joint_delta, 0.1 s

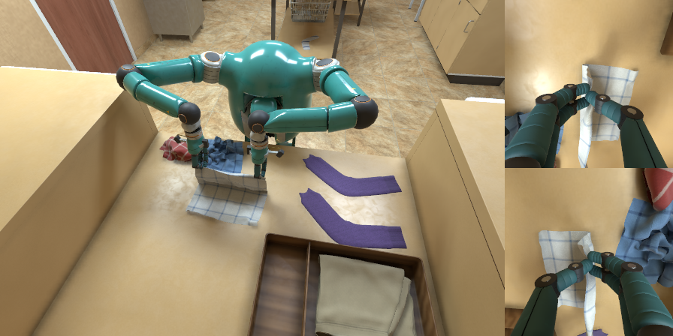R joints 102 73 -78 122 94 -81 -108, 425 -190 116, 11 0 -99, -99 0 -11, 0, tips 0 -3 141, 12 6 145, -12 6 144. L joints 110 47 -81 110 -86 83 86, 431 41 116, 11 0 -99, 99 0 11, 0, tips 0 4 142, 12 -6 145, -12 -6 145. Torso joints 457. Base. Camera 1015 179 878, -62 -17 -77, -21 98 -5

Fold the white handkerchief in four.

R486491493483478513489500t500512493i500488494m500488494 L489489491481480492490500t500485492i500515493m500514493 B500500500
